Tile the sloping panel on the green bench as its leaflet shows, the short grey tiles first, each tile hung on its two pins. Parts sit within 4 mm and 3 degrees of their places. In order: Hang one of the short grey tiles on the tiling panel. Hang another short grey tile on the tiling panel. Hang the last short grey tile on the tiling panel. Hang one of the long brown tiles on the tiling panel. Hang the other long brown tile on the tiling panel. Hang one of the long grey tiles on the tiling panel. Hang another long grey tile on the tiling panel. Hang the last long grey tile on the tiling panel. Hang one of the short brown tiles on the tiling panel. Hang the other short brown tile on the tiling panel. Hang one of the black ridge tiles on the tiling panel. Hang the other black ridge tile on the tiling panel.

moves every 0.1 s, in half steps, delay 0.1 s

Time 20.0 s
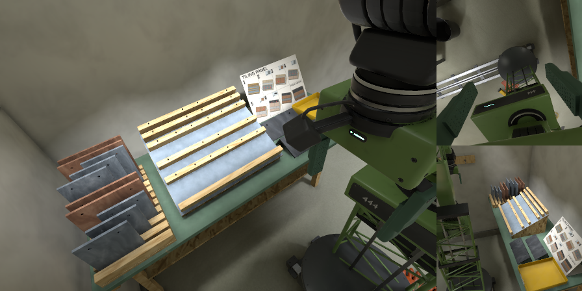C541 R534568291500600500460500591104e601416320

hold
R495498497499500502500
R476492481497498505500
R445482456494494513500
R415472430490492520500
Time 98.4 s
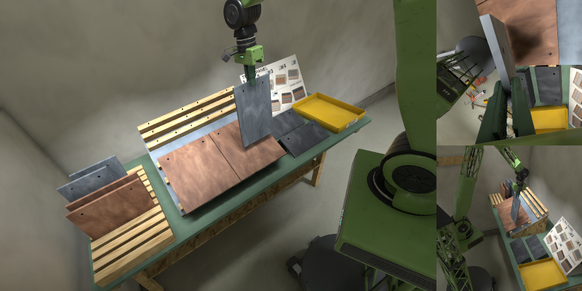C541 R518595432507599489449513585008e570449382

R502494501499500498500
R500494500
R497502503
R496514507
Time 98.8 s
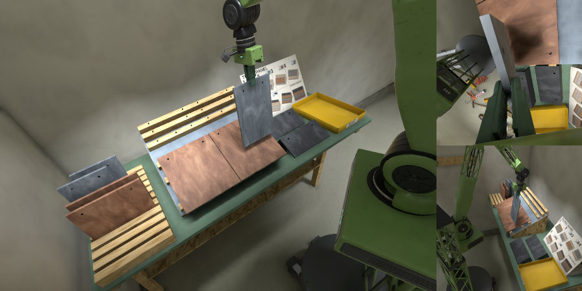C541 R518596433507599489449513585008e569450383

R492524512498500499500
R489526518
R484520529497500497500
R476512541493500496500
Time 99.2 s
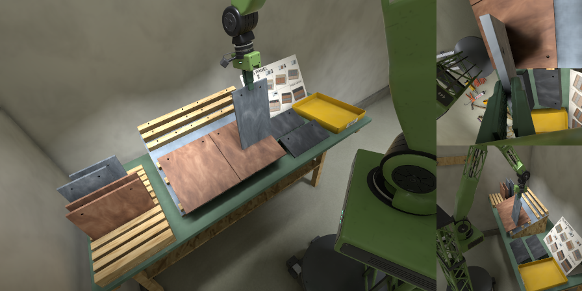C541 R516601437508599487449515585008e564453389

R465514555493500496500
R460522566496500499500
R458528570498500499500
R458536570498500499500
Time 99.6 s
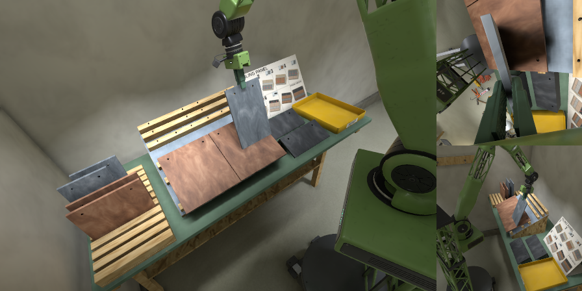C541 R508605449513597478450525583011e554461403

R460542566498500499500
R461548562498500499500
R463552560498500499500
R466556557497500497500
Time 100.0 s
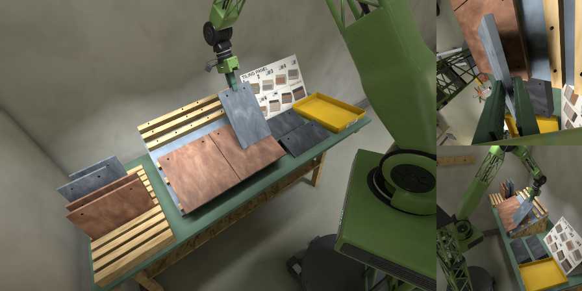C541 R501613461516595473451532581014e546470414

R470558550497500497500
R474556543498500499500
R479550534500500500500
R483542526502500501500
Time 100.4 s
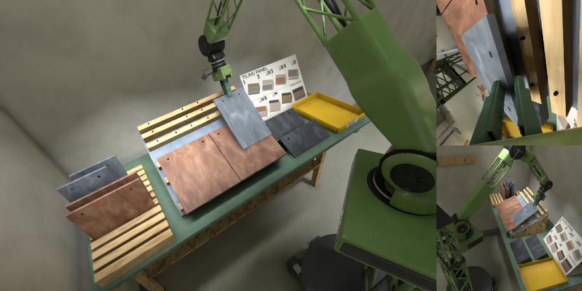C541 R495625471520592467452539579016e536484428

R486536521502500501500
R491534516
R493526511507502504500
R497510505507500504500
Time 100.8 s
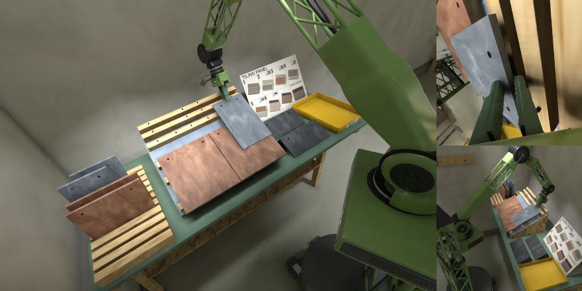C541 R492633475521591465453541578017e531492435

hold
hold
R498498501
hold
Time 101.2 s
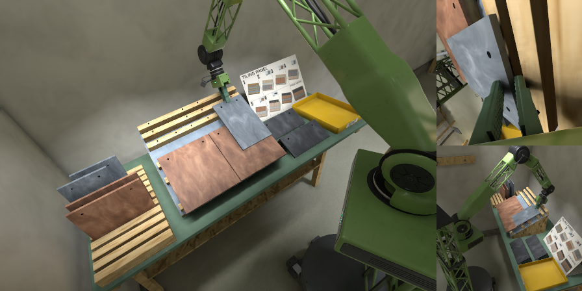C541 R492634475521592466453540579017e530493435

hold
R498500501502500501510
R498500501502500501505
hold
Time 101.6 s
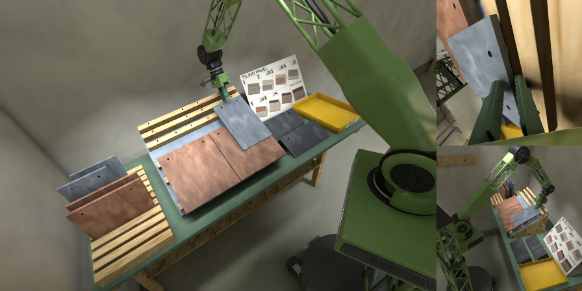C541 R492634475521592466453540578023e530493435

R497502505
hold
hold
R494484509502500501506
R486464513501502502500
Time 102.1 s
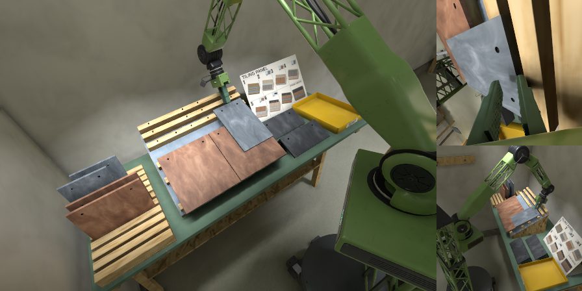C541 R492634475521592466452539579021e530492435

R466442503505502505500
R450432485506502508500
R433430465510504511500
R427438455511504513500
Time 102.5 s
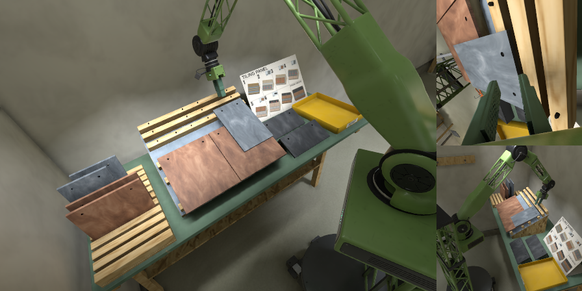C541 R485623475517593469452536580027e532487430

R421442448510504515500
R417444447510506515500
R415450446510506515500
R412458443512506516500
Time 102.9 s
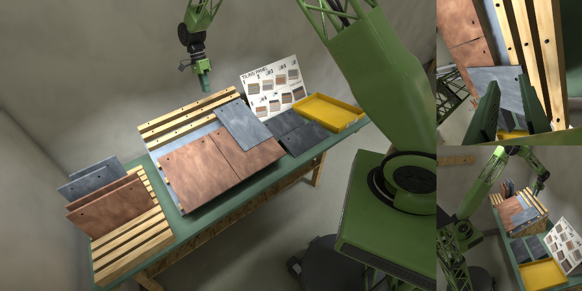C541 R468610464506597476452524584027e531479416

R410466441512506516500
R408472442512504518500
R406482442514504518500
R405490439514506518500
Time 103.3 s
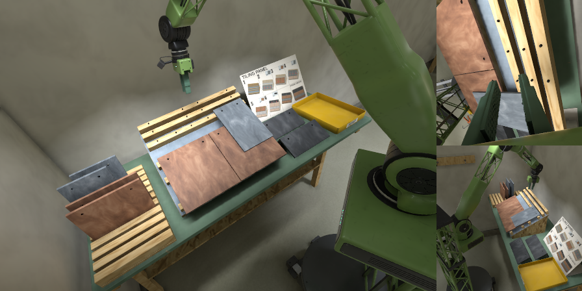C541 R446601450492599487453508588027e527473400

R405498437512506518500
R406504440512506518500
R406512442514506518500
R406518440514506518500
